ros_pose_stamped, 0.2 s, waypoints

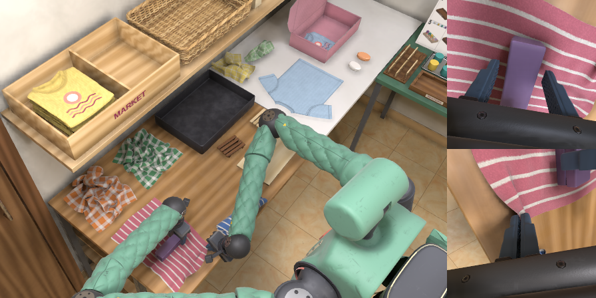R 500 124 835, 57 4 -82, 82 5 58, 2. L 623 182 838, 0 0 -100, -100 -5 0, 58. Base. Camera -25 700 2474, 39 -46 -80, -73 -68 4
right_pose: {position: {x: 0.5000, y: 0.1239, z: 0.8350}, orientation: {x: 0.652, y: 0.696, z: 0.221, w: 0.206}}
right_gripper: {position: 0.0015}
left_pose: {position: {x: 0.6229, y: 0.1824, z: 0.8381}, orientation: {x: 0.725, y: -0.688, z: 0.000, w: 0.002}}
left_gripper: {position: 0.0584}
base: {forward: 0.0000, left: 0.0000, turn_left: 0.000}

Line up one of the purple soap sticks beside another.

right_pose: {position: {x: 0.4999, y: 0.1239, z: 0.8350}, orientation: {x: 0.652, y: 0.696, z: 0.220, w: 0.205}}
right_gripper: {position: 0.0004}
left_pose: {position: {x: 0.6229, y: 0.1829, z: 0.8438}, orientation: {x: 0.725, y: -0.689, z: 0.000, w: 0.002}}
base: {forward: 0.0000, left: -0.0001, turn_left: 0.000}
